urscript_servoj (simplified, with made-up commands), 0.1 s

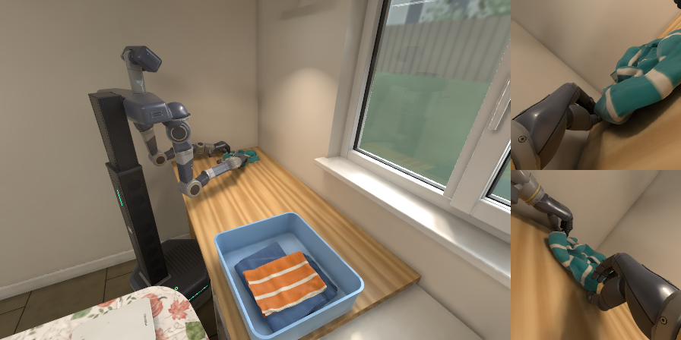R joints 26 6 -28 85 58 -35 -60, 560 -92 826, 47 30 -83, 70 44 56, 26, tips 15 26 124, 21 67 125, 4 68 125, -13 68 121, -27 70 109. L joints 8 16 -13 67 74 -12 -85, 656 135 822, 68 -5 -73, -67 36 -65, 0, tips 15 -43 124, 21 -52 126, 5 -46 124, -12 -47 122, -27 -49 109. Torso joints 593. Base. Camera -425 -1165 1542, 65 61 -46, 69 -73 0
right: servoj([0.4598, 0.1056, -0.4915, 1.4831, 1.0145, -0.6154, -1.0532])
right: rq_move(185)
right: set_thumb([0.015, 0.026, 0.124])
right: set_index([0.021, 0.067, 0.125])
right: set_middle([0.004, 0.068, 0.125])
right: set_ring([-0.013, 0.068, 0.121])
right: set_little([-0.027, 0.070, 0.109])
left: servoj([0.1408, 0.2787, -0.2294, 1.1771, 1.2976, -0.2022, -1.4801])
left: rq_move(255)
left: set_thumb([0.015, -0.043, 0.124])
left: set_index([0.021, -0.052, 0.126])
left: set_middle([0.005, -0.046, 0.124])
left: set_ring([-0.012, -0.047, 0.122])
left: set_little([-0.027, -0.049, 0.109])
set_torso([0.593])
set_base([0.000, 0.000, 0.0000])

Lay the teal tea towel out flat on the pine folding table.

right: servoj([0.4520, 0.1165, -0.4955, 1.4707, 1.0152, -0.6039, -1.0467])
right: rq_move(181)
right: set_thumb([0.015, 0.025, 0.124])
right: set_little([-0.028, 0.070, 0.109])
left: servoj([0.1406, 0.2795, -0.2294, 1.1762, 1.2971, -0.2023, -1.4797])
left: set_thumb([0.019, -0.072, 0.110])
left: set_index([0.019, -0.032, 0.117])
left: set_middle([0.005, -0.040, 0.121])
set_base([0.000, 0.000, 0.0001])
